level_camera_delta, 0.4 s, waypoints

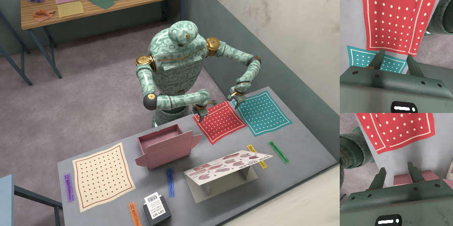R 193 1096 691, 0 100 0, 40 0 -91, 60. L 443 1097 798, -1 100 0, -39 0 92, 60. Base. Camera 2039, 1 84 55, 100 -1 0

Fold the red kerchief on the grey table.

R514521504500497500497 L509521512500497500499 B500500500
